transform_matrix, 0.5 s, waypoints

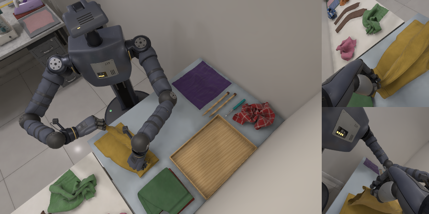R 410 -70 970, -19 43 -88, -37 80 47, 0, tips 14 37 124, 22 50 126, 2 50 125, -12 47 122, -28 48 109. L 617 92 909, -17 31 -93, -45 82 36, 0, tips 15 -35 125, 21 -49 125, 3 -50 125, -12 -47 122, -28 -49 110. Base. Camera 871 203 1835, -48 4 -88, 23 97 -8
right matrix: -0.911 -0.365 -0.194 0.410 -0.413 0.802 0.431 -0.070 -0.002 0.473 -0.881 0.970; gripper: 0.000; thumb: 0.014 0.037 0.124; index: 0.022 0.050 0.126; middle: 0.002 0.050 0.125; ring: -0.012 0.047 0.122; little: -0.028 0.048 0.109
left matrix: -0.877 -0.449 -0.172 0.617 -0.481 0.819 0.311 0.092 0.001 0.356 -0.935 0.909; gripper: 0.000; thumb: 0.015 -0.035 0.125; index: 0.021 -0.049 0.125; middle: 0.003 -0.050 0.125; ring: -0.012 -0.047 0.122; little: -0.028 -0.049 0.110
base: 0.000 0.000 0.000

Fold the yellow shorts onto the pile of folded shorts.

right matrix: -0.909 -0.346 -0.232 0.436 -0.417 0.757 0.503 -0.120 0.001 0.554 -0.832 0.913; thumb: 0.020 0.073 0.106; index: 0.018 0.028 0.114; middle: 0.005 0.040 0.120
left matrix: -0.876 -0.437 -0.203 0.632 -0.482 0.793 0.373 0.064 -0.001 0.424 -0.905 0.876; thumb: 0.019 -0.074 0.105; index: 0.019 -0.027 0.115; middle: 0.005 -0.040 0.120
